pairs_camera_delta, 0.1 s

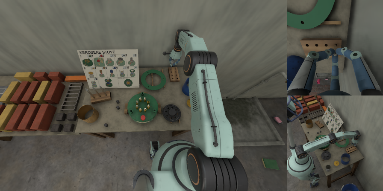R 248 -269 887, 0 47 89, 48 -77 41, 5, tips 0 -10 146, 9 5 146, -9 5 146. Base. Head 0 62. Camera 747, 0 -46 -89

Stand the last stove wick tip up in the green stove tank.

position x=-15 y=+14 z=-26 rotation rx=+0.0 ry=+0.9 rz=+1.3 grip=-5 thumb thumb_x=+0 thumb_y=+8 thumb_z=-5 index index_x=-12 index_y=-7 index_z=-7 middle middle_x=+12 middle_y=-7 middle_z=-8 | base forward=+0 left=+0 turn_left=+0.0 | head pan=-0.1 tilt=-0.2
